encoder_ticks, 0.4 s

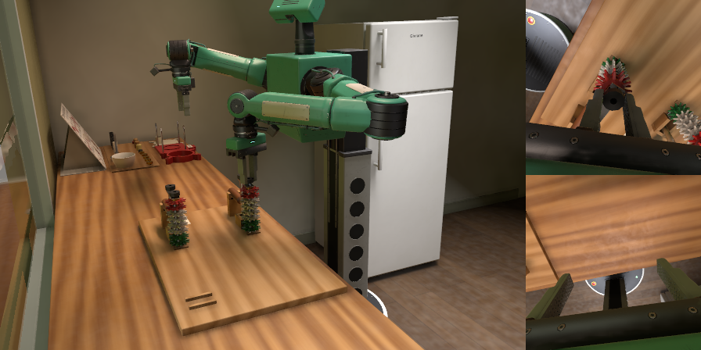R joints 107 32 -90 111 -73 94 -101, 494 -87 310, 0 0 -100, 0 -100 0, 110. L joints 63 84 -61 129 -91 95 -19, 410 408 181, -1 1 -100, 89 45 0, 26. Torso joints 686. Base. Camera 768 1620 580, -30 -91 -30, -94 33 -4
3270,2415,1028,3311,1220,3114,904,110,2767,3003,1357,3511,1013,3123,1829,26,686,0,0,2048

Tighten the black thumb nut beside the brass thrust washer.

3269,2415,1027,3312,1218,3113,904,110,2759,3002,1360,3505,1019,3121,1215,0,687,0,0,2048
